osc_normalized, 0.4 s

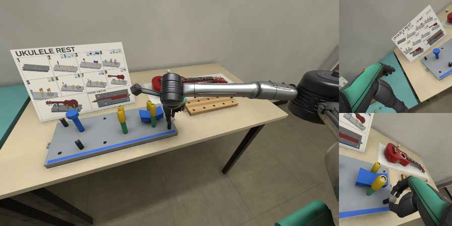R 499 -179 90, -1 -1 -100, 86 -51 -1, 20, tips 16 28 124, 25 63 125, 6 63 125, -10 43 56, -22 42 51. L 448 419 325, 0 -1 -100, -100 0 0, 96, tips 15 12 123, 21 -106 124, 4 -106 125, -13 -107 122, -28 -104 102. Base. Head -20 36. Camera 139 -30 473, 68 -28 -68, -34 -94 4

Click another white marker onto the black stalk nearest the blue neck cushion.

[-0.001, -0.344, 0.168, -0.001, 0.001, -0.025, 0.04, -0.001, -0.076, 0.000, -0.005, 0.094, 0.001, 0.000, 0.083, 0.000, 0.001, -0.015, 0.040, 0.000, -0.008, 0.023, 0.000, 0.000, 0.000, 0.000, 0.000, 0.000, -1.00, 0.000, 0.000, 0.000, 0.000, 0.000, 0.000, 0.000, 0.000, 0.000, 0.000, 0.000, 0.000, 0.000, 0.000, 0.000, 0.000, 0.000, 0.000, 0.000, 0.000]
